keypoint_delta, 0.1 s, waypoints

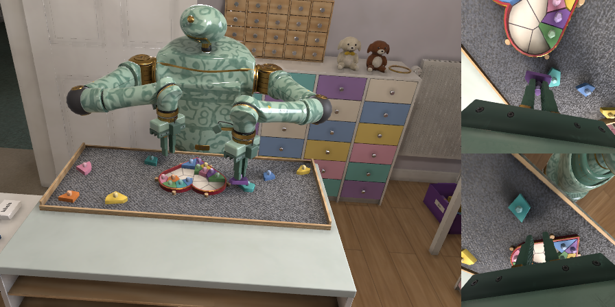R -166 663 1127, 0 100 -1, 67 0 74, 20. L 70 652 990, 0 100 0, 65 0 76, 13. Base. Camera 734, 3 51 86, 100 -6 0

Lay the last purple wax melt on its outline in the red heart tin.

R458500514497499501497499501 L466499513505500487496500513 B500499500
